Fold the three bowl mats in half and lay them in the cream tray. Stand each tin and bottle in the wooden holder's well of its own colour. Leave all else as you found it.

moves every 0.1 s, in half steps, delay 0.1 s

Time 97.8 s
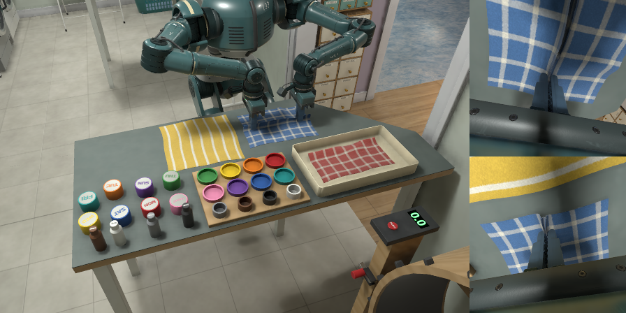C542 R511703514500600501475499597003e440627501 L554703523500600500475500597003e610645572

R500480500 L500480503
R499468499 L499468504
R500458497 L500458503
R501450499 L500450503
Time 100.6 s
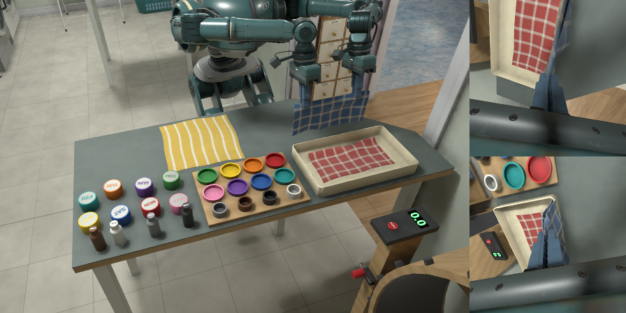C542 R551662481508596473472528592003e473611508 L593661494507596473472528592003e613628576

R531500453487500496500 L536500454486500495500e494498494
R529504453484500496500 L533500454486500495500
R528506450484500496500 L531506453486500495500
R527508448484500496500 L530508451486500495500
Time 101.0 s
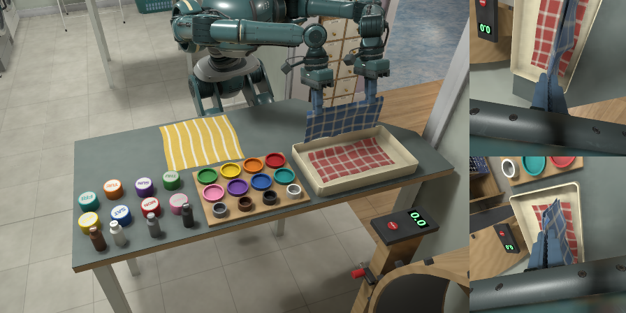C542 R558662471511593464473537589003e480613509 L600661484510592463473538589003e611628574

R526510447484500496500 L528510450486500495500
R524512446484500496500 L527512448483498495500
R523514444483500495500 L527514446483498495500
R521514443482500496500 L525514444483500495500
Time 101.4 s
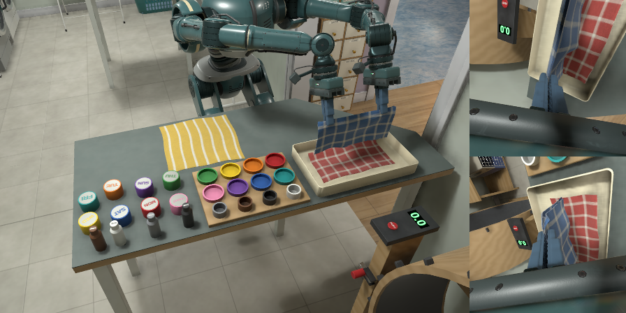C542 R564664460514588455474547584003e487617511 L607663473514587453474549583003e608631570

R520516442482500496500 L523516444483500495500
R517516447483500495500 L520516450484500493500
R513514454484500496500 L516514457486500495500
R508510463489502497500 L510510466489500495500
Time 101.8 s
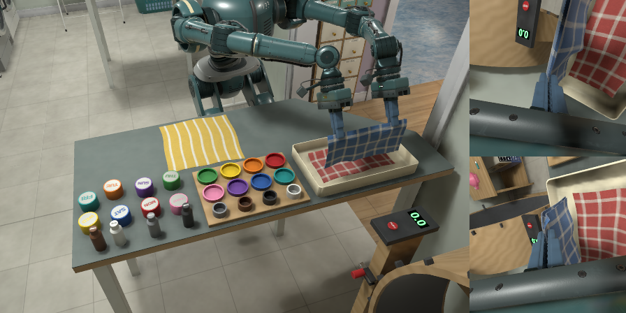C542 R569667449517581444476558578003e492622512 L611666462516581444476558578003e603634566

R505508474491502497500 L506508476493500496500
R501506484 L504506487496500499500
L501502496
R499500499
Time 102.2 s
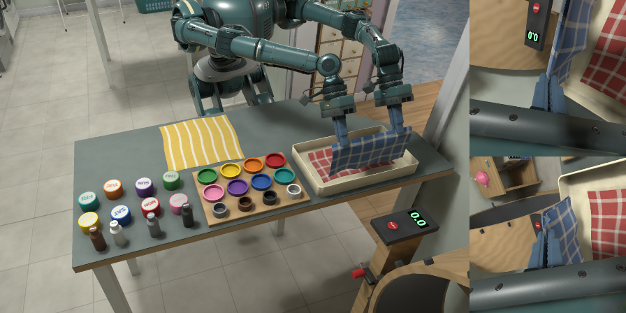C542 R570668444518578441477562575003e494624513 L612668457517578440477562575003e601635564

R499500499499500501500
hold
hold
hold
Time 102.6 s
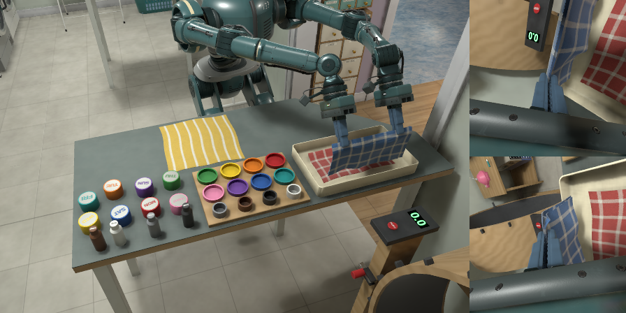C542 R570668444518578440477562575003e494624513 L612668457517578440477563575003e601635564

hold
hold
hold
hold
